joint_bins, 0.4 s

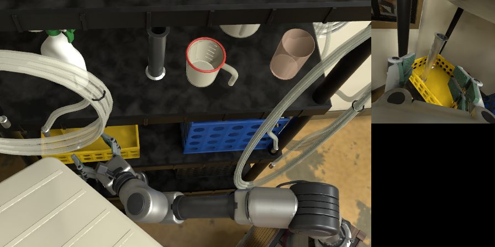R joints -32 20 106 -98 39 115, 947 186 262, 90 -16 -40, -14 -99 7, 84. Camera 592 395 1458, 16 -34 -93, -78 -62 9

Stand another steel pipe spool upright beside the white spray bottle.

136 157 121 92 139 181 191
